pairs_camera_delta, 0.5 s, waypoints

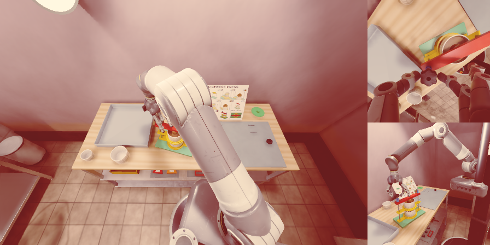R -167 -29 866, 0 57 82, 69 59 -41, 41, tips 0 -33 176, 30 100 174, 0 31 178, -30 95 177. Base. Head 19 55. Camera 980, 0 -57 -82

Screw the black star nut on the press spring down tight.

position x=-1 y=+0 z=+0 rotation rx=+0.2 ry=-33.4 rz=-47.8 grip=+6 thumb thumb_x=+0 thumb_y=-2 thumb_z=+0 index index_x=+0 index_y=+20 index_z=-14 middle middle_x=+0 middle_y=+3 middle_z=+0 ring ring_x=+0 ring_y=+21 ring_z=-12 | base forward=+0 left=+0 turn_left=+0.0
